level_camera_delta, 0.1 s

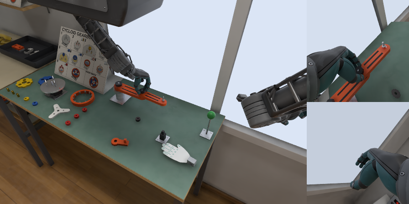R 437 453 459, 53 82 21, 76 -57 32, 55, tips 15 12 124, 24 82 125, 6 81 125, -10 41 66. L -57 635 817, -1 100 0, -74 0 -67, 26, tips 16 -26 125, 24 -67 125, 6 -67 125, -10 -40 66. Base. Camera 1555, 0 66 75, 100 0 0

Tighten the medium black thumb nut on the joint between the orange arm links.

R500500500500500500499t500500500i500500500m500500500r500500500 L500500501499556499483t499485496i499505498m500505498r500500497 B500500500
